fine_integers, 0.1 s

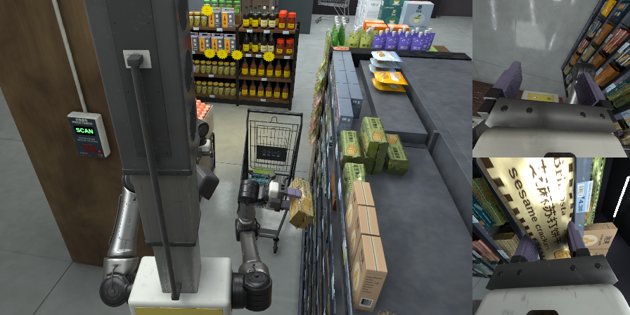R 274 -378 1392, -10 -99 -12, 0 -12 99, 50. L 556 5 1361, 0 0 -100, 0 -100 0, 94. Base. Camera -666 -190 2203, 83 2 -55, 3 -100 -1
27430,-37780,139243,16939,-748,-779,4953,55632,473,136122,31415,12,7,9400,0,0,0

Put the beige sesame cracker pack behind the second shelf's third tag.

27498,-37793,139317,16911,-759,-780,4688,55700,456,136159,31409,12,11,9400,-4839,826,-126
